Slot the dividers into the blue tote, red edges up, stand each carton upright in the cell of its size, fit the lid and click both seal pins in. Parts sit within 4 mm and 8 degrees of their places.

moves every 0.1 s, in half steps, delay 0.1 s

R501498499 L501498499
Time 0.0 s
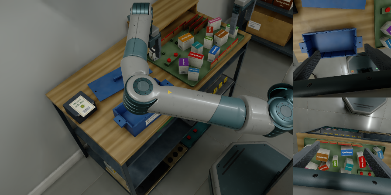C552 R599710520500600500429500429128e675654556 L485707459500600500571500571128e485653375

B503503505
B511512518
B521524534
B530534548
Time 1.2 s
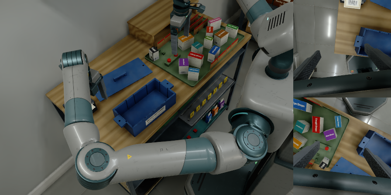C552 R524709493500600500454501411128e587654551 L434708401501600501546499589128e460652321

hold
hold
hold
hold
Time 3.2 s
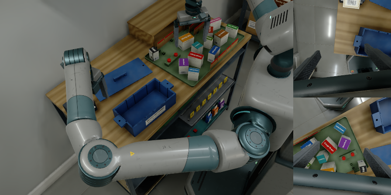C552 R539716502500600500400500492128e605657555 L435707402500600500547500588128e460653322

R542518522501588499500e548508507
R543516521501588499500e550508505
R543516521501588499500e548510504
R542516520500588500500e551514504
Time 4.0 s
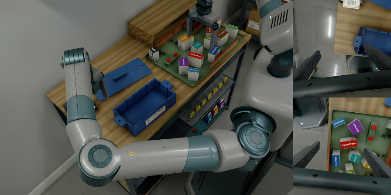C552 R552722509500600500438500579128e622661556 L435707402500600500547500588128e460653322

R543518521500588500500e554520498
R543518521501588499500
R542516520501588499500
R542516520501586499500
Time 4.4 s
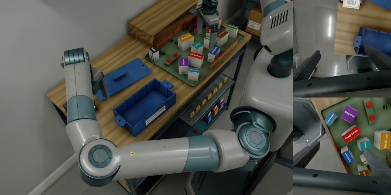C552 R559725513500600500483500599128e631664556 L435707402500600500547500588128e460653322

R540516521500586500500
R542516522500588500500
R543516521500588500500
R543516521500588500500
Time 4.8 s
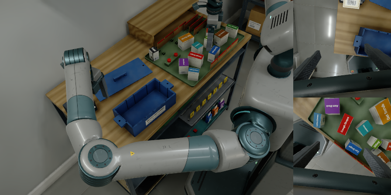C552 R565728517500600500532500595128e641669555 L435707402500600500547500588128e460653322

R542516520501588499500
R540518521501588499500
R540518521501588499500
R543516521500588500500
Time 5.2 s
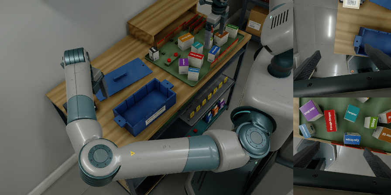C552 R572731520500600500573500568128e649674553 L435707402500600500547500588128e460653322

R543516521500588500500
R543516521501588499500
R542516520501586499500
R540516521501586499500
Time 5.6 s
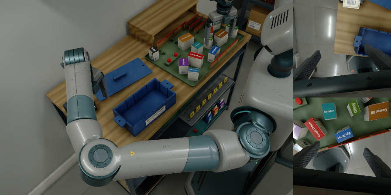C552 R578734524500600500597500526128e658678550 L435707402500600500547500588128e460653322

R540516521500588500500
R542516520500588500500e547528476
R542516520501588499500e546530474
R543516521501588499500e543532474
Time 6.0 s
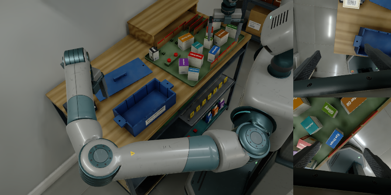C552 R585737528500600499597500477128e667682546 L435707402500600500547500588128e460653322

R540516521501586499500
R536514517501574499500
R529512513500560500500
R517506508500538500500
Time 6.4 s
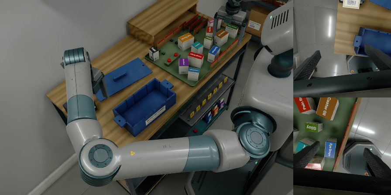C552 R591739531500600500578500438128e674687542 L435707402500600500547500588128e460653322

R510502504
hold
hold
hold
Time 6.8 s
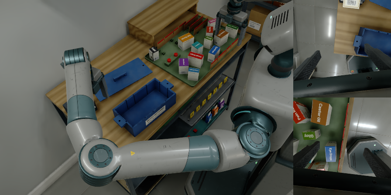C552 R592740532500600499573500432128e675687541 L435707402500600500547500588128e460653322

hold
hold
R501496496
R501496493
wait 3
R501498499
hold
R501500499500500500460 L504498493
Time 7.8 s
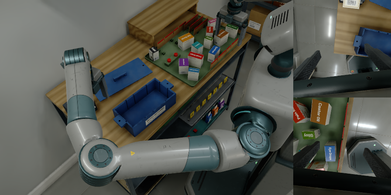C552 R592739531500600499573500432128e675687541 L435707402500600500547500588128e460653322

R501508499503500500460 L514498470
R501518499503500500460 L527498441500498500500
R503526497503500500460 L540498406500496500500
R503528497501500501460 L551498383
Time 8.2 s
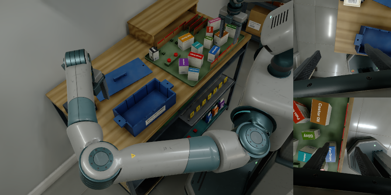C552 R592741532500600500573500432056e675687541 L437707397500600500546500589128e461654314

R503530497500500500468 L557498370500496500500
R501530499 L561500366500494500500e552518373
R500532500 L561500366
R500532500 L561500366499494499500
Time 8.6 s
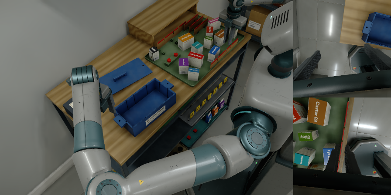C552 R592747531500600500573500432016e676687540 L446707377499600500544500590128e469657294

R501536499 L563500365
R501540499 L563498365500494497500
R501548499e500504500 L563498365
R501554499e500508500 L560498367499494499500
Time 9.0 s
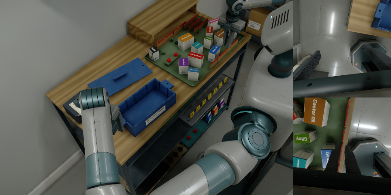C552 R592753531500600500573500432016e676687540 L456707356499600500541500591128e481663275

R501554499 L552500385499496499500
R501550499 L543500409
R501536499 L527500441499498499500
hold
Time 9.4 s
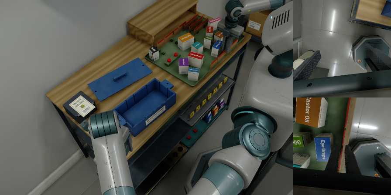C552 R592761531500600500573500432016e676688540 L464707339499600501539500592128e493669263

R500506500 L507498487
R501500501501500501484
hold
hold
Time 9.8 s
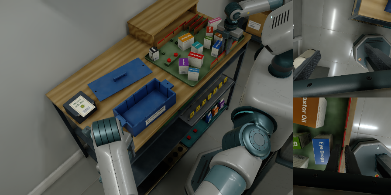C552 R592763532500600500573500432002e676688540 L465707336500600500539500592128e494669262

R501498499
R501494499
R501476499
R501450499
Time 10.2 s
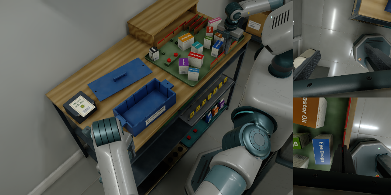C552 R592763531500600501573501432002e676688540 L465707336500600500539500592128e494669262

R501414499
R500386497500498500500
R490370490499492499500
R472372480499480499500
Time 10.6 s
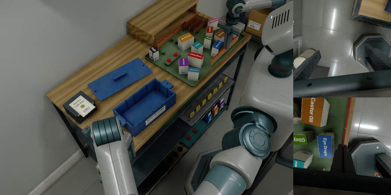C552 R592749531499600501573501432002e676687540 L465707336500600500539500592128e494669262

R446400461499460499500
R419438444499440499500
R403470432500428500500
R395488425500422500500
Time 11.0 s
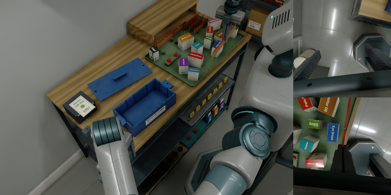C552 R583734525500600501587500450002e660679549 L465707336500600500539500592128e494669262

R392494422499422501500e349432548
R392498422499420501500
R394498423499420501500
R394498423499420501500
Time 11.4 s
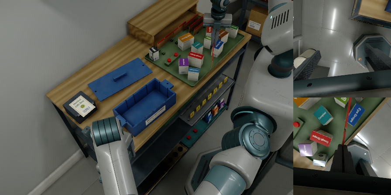C552 R565734513500600501600500492002e635668556 L465707336500600500539500592128e494670262

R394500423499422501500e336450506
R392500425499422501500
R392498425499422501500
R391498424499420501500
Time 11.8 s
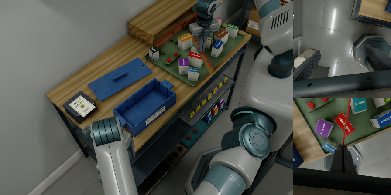C552 R548734501500600501593499536002e608660556 L465707336500600500539500592128e494669262

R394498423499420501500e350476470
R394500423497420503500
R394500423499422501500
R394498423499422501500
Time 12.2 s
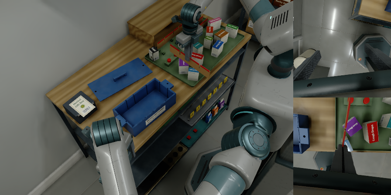C552 R530734489500600500569499573002e584657550 L465707336500600500539500592128e494670262

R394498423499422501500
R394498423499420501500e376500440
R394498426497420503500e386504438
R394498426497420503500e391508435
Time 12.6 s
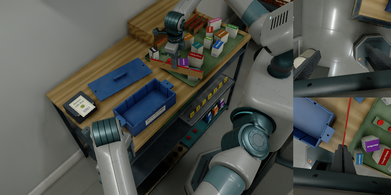C552 R513734476501600500531500595002e563657541 L465707336500600500539500592128e494670262

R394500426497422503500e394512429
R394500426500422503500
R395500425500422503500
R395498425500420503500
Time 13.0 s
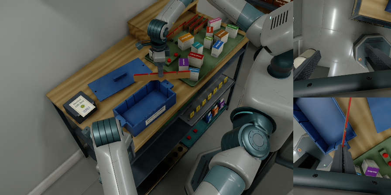C552 R495734464501600500487500599002e546659529 L465707336500600500539500592128e494670262

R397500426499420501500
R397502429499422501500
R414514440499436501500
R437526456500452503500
